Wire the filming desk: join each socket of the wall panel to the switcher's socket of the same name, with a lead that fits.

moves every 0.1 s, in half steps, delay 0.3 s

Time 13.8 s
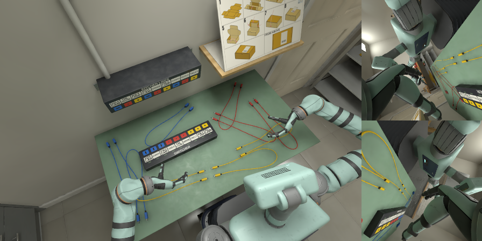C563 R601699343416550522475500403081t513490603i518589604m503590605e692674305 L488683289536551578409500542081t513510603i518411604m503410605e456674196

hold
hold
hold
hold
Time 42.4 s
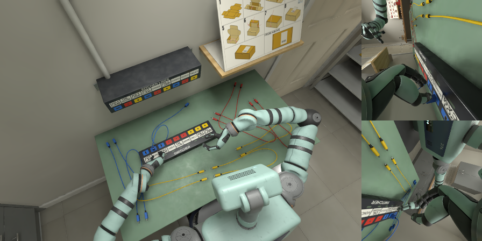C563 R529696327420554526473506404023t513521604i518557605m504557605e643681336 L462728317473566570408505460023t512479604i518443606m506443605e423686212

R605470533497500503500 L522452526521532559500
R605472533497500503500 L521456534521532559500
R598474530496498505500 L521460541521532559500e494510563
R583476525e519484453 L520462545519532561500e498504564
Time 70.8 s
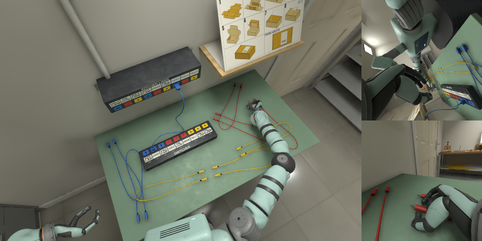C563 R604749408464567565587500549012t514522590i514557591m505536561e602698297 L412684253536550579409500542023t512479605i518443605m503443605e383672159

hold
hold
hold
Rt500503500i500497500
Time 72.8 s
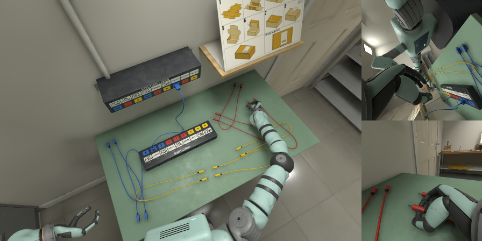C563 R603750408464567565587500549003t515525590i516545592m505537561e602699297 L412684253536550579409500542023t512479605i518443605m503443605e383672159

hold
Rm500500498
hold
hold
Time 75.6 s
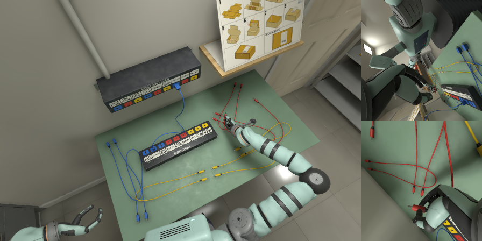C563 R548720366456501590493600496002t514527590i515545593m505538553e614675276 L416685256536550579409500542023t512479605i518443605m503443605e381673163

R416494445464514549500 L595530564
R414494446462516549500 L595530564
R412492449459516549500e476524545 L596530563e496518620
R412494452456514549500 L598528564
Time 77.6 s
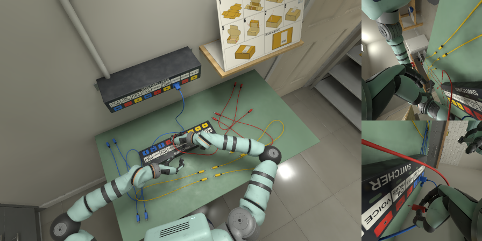C563 R484728346463561570410495457002t514527591i516545593m505538552e591697306 L488710308536550579409500542023t512479605i518443605m503443605e394680241

L497498495
hold
hold
hold
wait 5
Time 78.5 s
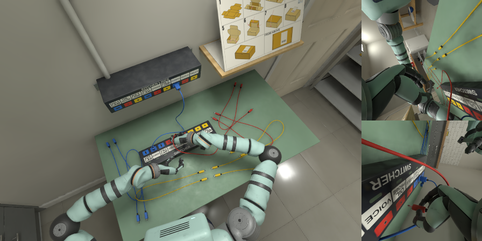C563 R484728346463561570410495457002t514527591i516545593m505538552e591697306 L487711308536550579409500542023t512479605i518443605m503443605e393680241

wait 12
R498500499496500499500
R498506499491500498500
R498510499488500495500
R499514502487500494500
R500512500490500497500
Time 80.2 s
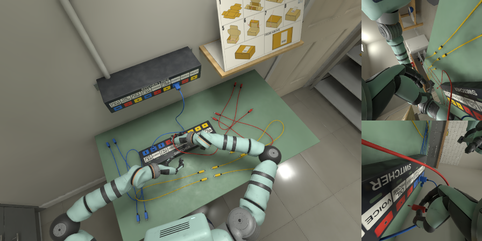C563 R484728347463563569410494457002t514527591i516545593m505538552e590697306 L487711308536550579409500542023t512479605i518443605m503443605e393680241

R500510497
R498508496498500499500
R498504496
hold
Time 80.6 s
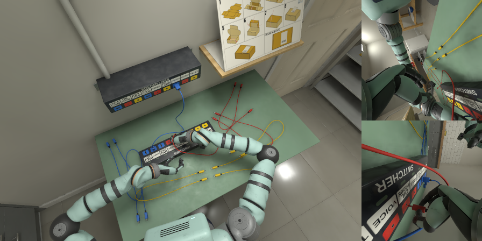C563 R484732347465569563410493458002t514527591i516545593m505538552e589698307 L487711308536550579409500542023t512479605i518443605m503443605e393680241

hold
hold
R501504498t504525483i506476478
R501508498t505526482i507475477
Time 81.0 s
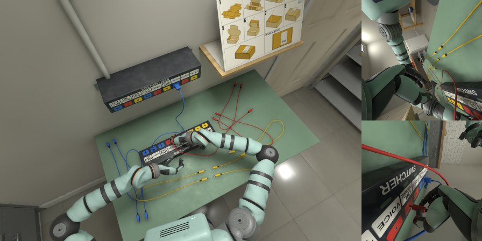C563 R484733347466570563410494458002t514527591i516545593m505538552e589699307 L487711308536550579409500542023t512479605i518443605m503443605e393680241

R501510498
R500510500i507475476
R500514500
R500516500
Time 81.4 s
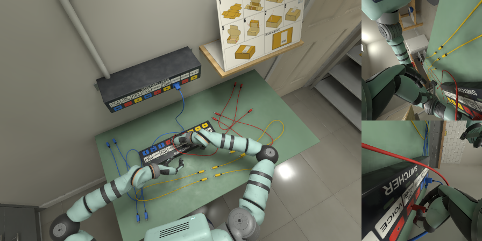C563 R484734347465569563410494457002t514527591i515546593m505538552e589699307 L487711307536550579409500542023t512479605i518443605m503443605e393680241

R500516500
R500516500e495504503
R500518500
R499516502
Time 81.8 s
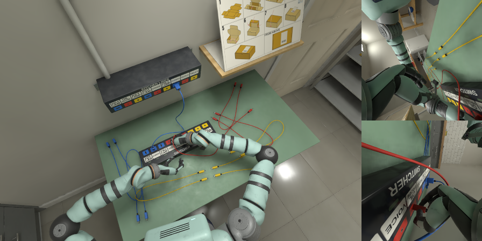C563 R484736347465569563410494457002t513527590i515546593m505538552e589700307 L487711307536550579409500542023t512479605i518443605m503443605e393680241

R499508502
R500502500
R500500500
hold
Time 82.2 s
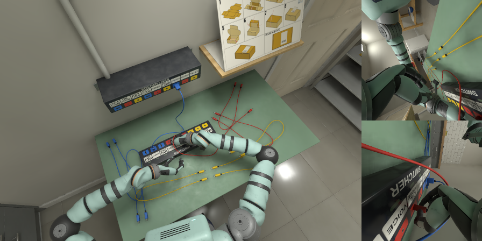C563 R484736347465569563410494458002t512527590i515546593m505538552e588699307 L488711307536550579409500542023t512479605i518443605m503443605e393680241

hold
hold
R500498497
hold
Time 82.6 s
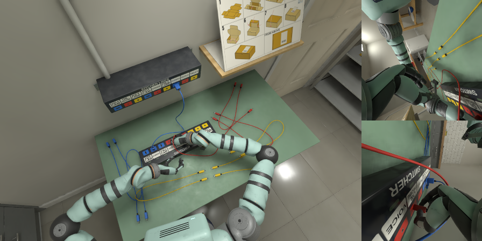C563 R484736347466570563410494458002t513527590i515546593m505538552e589699307 L487711308536550579409500542023t512479605i518443605m503443605e393680241

hold
hold
R500496497
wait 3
Rt506526482
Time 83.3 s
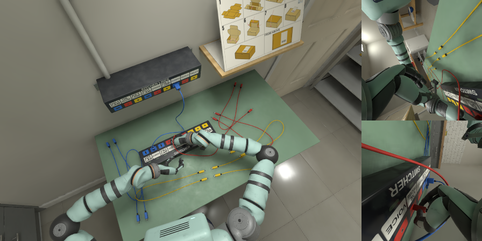C563 R484736347466570563410494458002t513527591i515546593m505538552e589699307 L487711308536550579409500542023t512479605i518443605m503443605e393680241

Rt505524485i506477479m500500501
Rt503513493i503490491m500499504
Rt502499500i500506498m500499507
Rt501494500i499512499
Rt501493500i499513499
Rm500500503
Rt500498500i499503500m500500503
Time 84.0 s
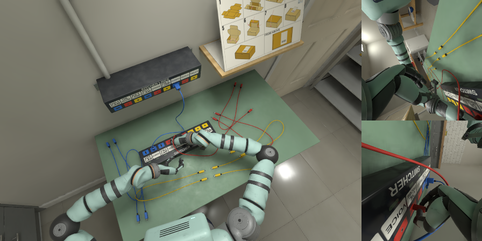C563 R485736347466570563410494458005t514526590i515550591m505537558e589699307 L488711308536550579409500542023t512479605i518443605m503443605e393680241

Ri500499500m500500504
Rt500501500m500500504
Ri500499500m500501505
R500500494m499501505
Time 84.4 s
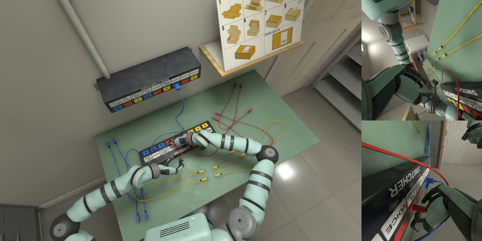C563 R485736347466570563410494458014t514521590i514558591m505536560e589699307 L487711308536550579409500542023t512479605i518443605m503443605e393680241

R503500490
R509494476
R518486457m500500499
R524474444
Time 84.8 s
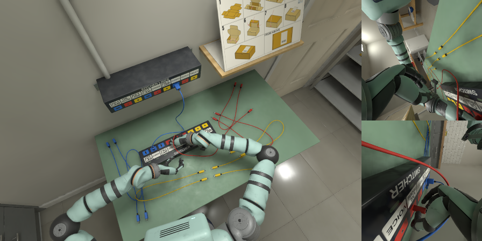C563 R485736346466570563410494458013t514522590i514558591m505537565e589699306 L487711308536550579409500542023t512479605i518443605m503443605e393680241

R526466435m501500498
R523450441m501500498
R517432454m500500498
R510436469
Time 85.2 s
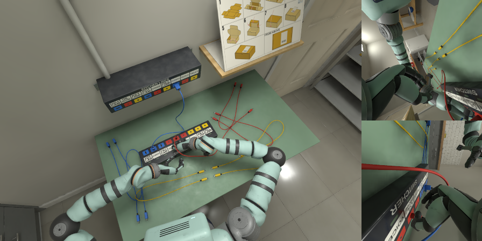C563 R490732335466569563410494458013t514522590i514558591m505537564e596695302 L488711308536550579409500542023t512479605i518443605m503443605e393680240

R504450480m500499499
R502468488
hold
Rm500500501
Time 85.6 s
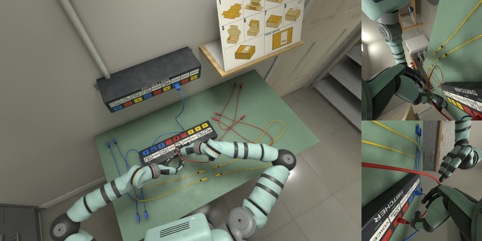C563 R493719328466570563410494458013t514522590i514557591m505537562e600688298 L487711308536550579409500542023t512479605i518443605m503443605e393680241

hold
R500496497
hold
hold
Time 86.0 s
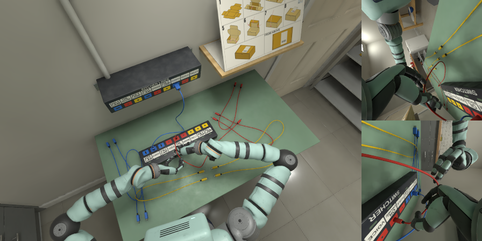C563 R493718328466570563410494458012t514522590i514557591m505536562e600688298 L487711308536550579409500542023t512479605i518443605m503443605e393680241

B501491500
B501476500
B502463500
B503457499
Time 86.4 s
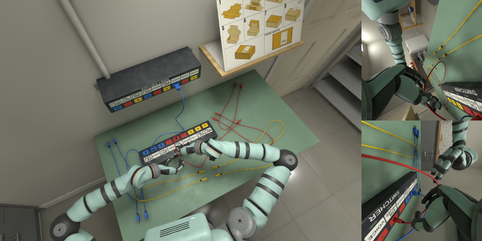C563 R494717328466570563410494458012t514522590i514557591m505536563e602688298 L488710308537549579409501542023t512479605i518443605m503443605e394680241

B502459499
B501469500
B501485500
hold
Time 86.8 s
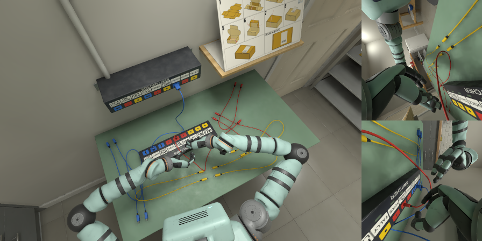C563 R511718337465570563410493458012t514522590i514557591m505536563e617688307 L505711318536550578409500542023t512479605i518443605m503443605e410680250

hold
hold
hold
hold
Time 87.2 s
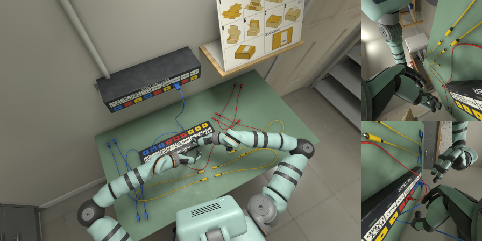C563 R512717338466570563410494458012t514522590i514557591m505536563e620688309 L506711318537550579409501542023t512479605i518443605m503443605e413680251

hold
hold
L497496495
hold
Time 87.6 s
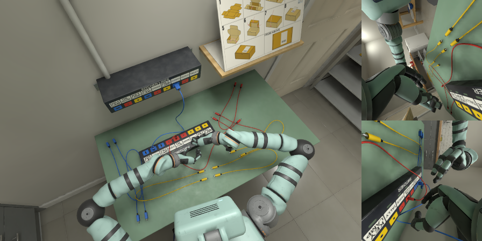C563 R514718339466570563410494458012t514522590i514557591m505536563e620688308 L508711319536550579409500542023t512479605i518443605m503443605e413680252

hold
R504498501505500494500 L489494491
R510498503510500485500 L473488482
R521496510517498470500 L450480469
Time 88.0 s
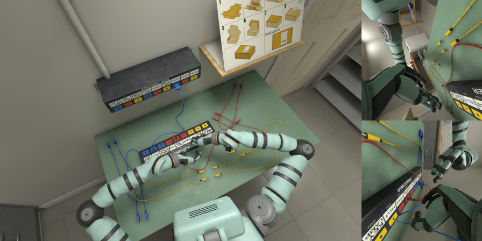C563 R513718339466570563410494458012t514522590i514557591m505536563e620688308 L507711319537550579409500542023t512479605i518443605m503443605e413680252

R531496516523496454500 L431474458
R540496523525494445500 L415470449
R548496527522490440500 L404466443
R554494529515486439500 L400464442
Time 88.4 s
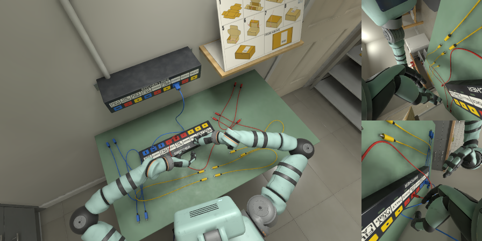C563 R519718342480567571412519457013t514522590i514557591m505536563e618685309 L497707313536550579409500542023t512479605i518443605m503443605e405681242

R557492532510486441500 L400464442
R557494532506484443500 L400464442
R558494533504482443500 L401464443
R559494536498480443500 L401464443
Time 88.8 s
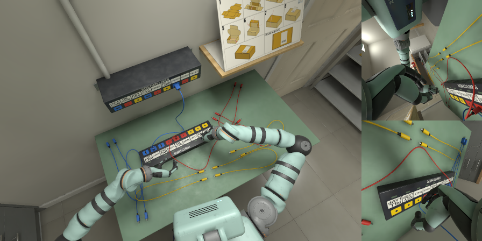C563 R531717349501561579434560454013t514522590i514557591m505536563e614681311 L475700300536550579409500542023t512479605i518443605m503443605e395684220

R559494536494480445500 L400464442
R558494533491480448500 L400464442499500502500
R560496535490480450500 L401462443
R561498536487480450500e474476507 L409466447
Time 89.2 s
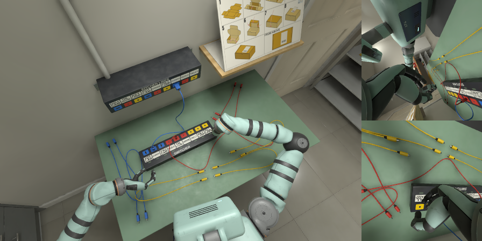C563 R544717358513559580472579446013t514522590i514557591m505536563e610678313 L453692287537549579409500542023t512479605i518443605m503443605e393682197

R561500536481482451500 L419470453
R562500539479482451500 L440478465
R563502540476482451500 L461484478
R565506541473482451500 L481490489
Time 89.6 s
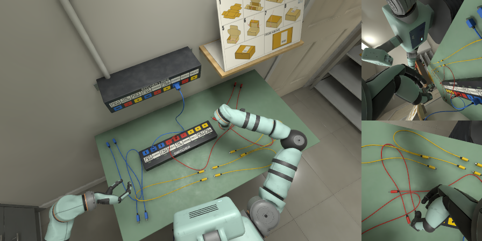C563 R557717366524561576511576436013t514522590i514557591m505536563e605673314 L433685275536550579409500542023t512479605i518443605m503443605e397676181

R566510542469484453500
R568516544465486452500
R569522545462488452500
R566532542462492458500
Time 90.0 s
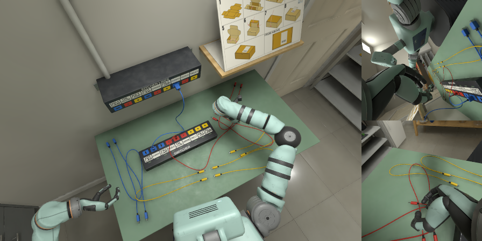C563 R572719375537565566544550426013t514522590i514557591m505536563e597669316 L428684272536550579409500542023t512479605i518443605m503443605e398676179

R559544539466494463500
R547552531475496474500
R534556521484498484500
R521544510492498491500
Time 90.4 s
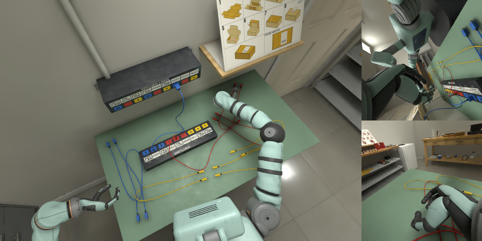C563 R586727384554568550560511420013t514522590i514557591m505536563e583674322 L428684273536550579409500542023t512479605i518443605m503443605e398675179

R510526503
R504512498
R503502497502500501500
R501498498
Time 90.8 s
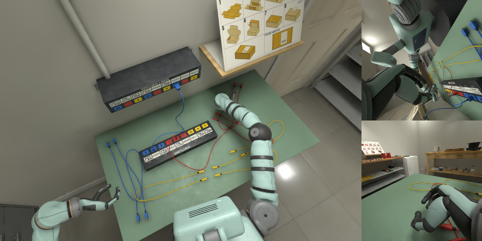C563 R591737388559567545561499420013t514522590i514557591m505536563e579682325 L428684273536550579409500542023t512479605i518443605m503443605e398675179

hold
hold
hold
R503496497 L504498498
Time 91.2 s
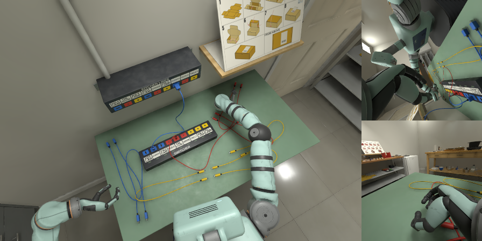C563 R591738388559567545561500420013t514522590i514557591m505536563e579683325 L428684273536550579409500542023t512479605i518443605m503443605e398675179

hold
R503498497
R503498497
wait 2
R500488494
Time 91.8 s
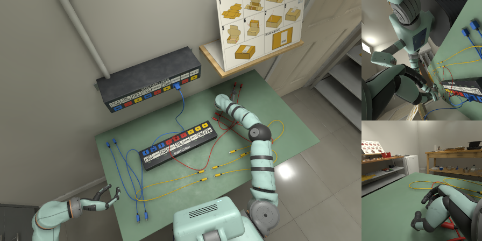C563 R591738388559567545561500420013t514522590i514557591m505536563e579683325 L428684273536550579409500542023t512479605i518443605m503443605e398675179

R495476491
R481462479
R466452466500498500500
R446454449
R431464436498498499500
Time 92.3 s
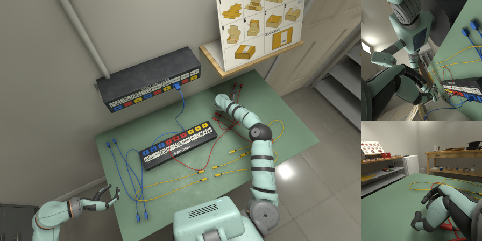C563 R590734386559567545561500420013t514522590i514557591m505536563e580679324 L428684273536550579409500542023t512479605i518443605m503443605e398675179

R433490436498498499500
R446518447499498502500
R467540467 L503496500
R487548484
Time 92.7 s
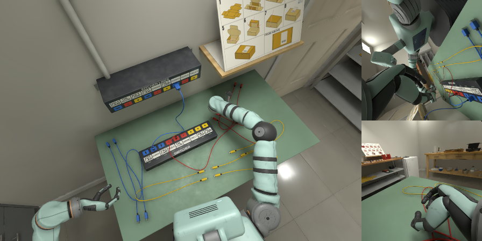C563 R577726375558566547563500422013t514522590i514557591m505536563e578669321 L428684272536550579409500542023t512479605i518443605m503443605e398675179

R500538494
R503524500
R503510500500500500500
hold
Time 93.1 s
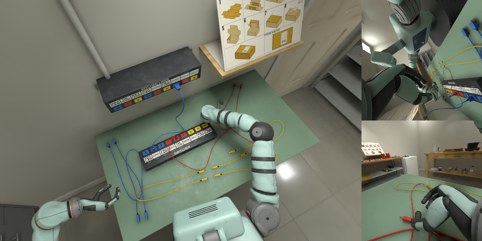C563 R571735369558567547563500422013t514522590i514557591m505536563e576674323 L428684273536550579409500542023t512479605i518443605m503443605e398676179

hold
R510506506500498500500
R521516515500496500500
R532530524500496500500e512534507
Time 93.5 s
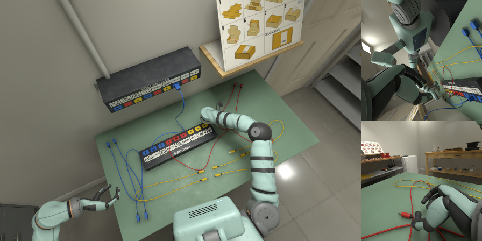C563 R571738369558567547563500422013t514522590i514557591m505536563e576675323 L428684273536550579409500542023t512479605i518443605m503443605e398675179

R538538529500494500500e515544510
R535538524502494501500
R524532515502496501500
R512522507
